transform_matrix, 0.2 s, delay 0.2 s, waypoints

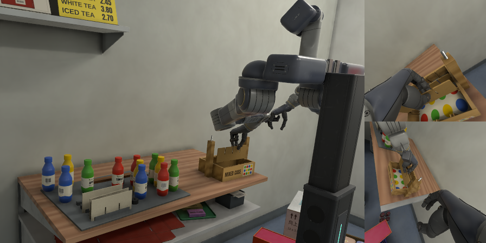R 390 -481 249, 0 0 -100, 78 63 0, 38, tips 15 21 124, 24 73 125, 7 73 125, -9 40 66, -21 39 60. L 460 -231 148, 6 3 -100, -100 -3 -6, 0, tips 14 -39 124, 24 -51 125, 6 -53 125, -10 -43 56, -22 -41 51. Base. Camera -504 1070 564, 72 -67 -19, -67 -74 8
right matrix: -0.626 0.779 0.002 0.390 0.779 0.626 0.002 -0.481 0.000 0.003 -1.000 0.249; gripper: 0.038; thumb: 0.015 0.021 0.124; index: 0.024 0.073 0.125; middle: 0.007 0.073 0.125; ring: -0.009 0.040 0.066; little: -0.021 0.039 0.060
left matrix: 0.030 -0.998 0.059 0.460 -0.999 -0.028 0.027 -0.231 -0.025 -0.060 -0.998 0.148; gripper: 0.000; thumb: 0.014 -0.039 0.124; index: 0.024 -0.051 0.125; middle: 0.006 -0.053 0.125; ring: -0.010 -0.043 0.056; little: -0.022 -0.041 0.051
base: 0.000 0.000 0.000

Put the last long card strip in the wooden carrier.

right matrix: -0.626 0.780 0.002 0.390 0.780 0.626 0.001 -0.482 0.000 0.002 -1.000 0.249; thumb: 0.015 0.020 0.124; ring: -0.010 0.040 0.065
left matrix: 0.030 -0.998 0.059 0.461 -0.999 -0.029 0.028 -0.235 -0.026 -0.059 -0.998 0.140; thumb: 0.017 -0.054 0.119; index: 0.022 -0.043 0.121; middle: 0.005 -0.046 0.121; ring: -0.010 -0.042 0.057; little: -0.021 -0.041 0.051
base: -0.001 0.000 0.000
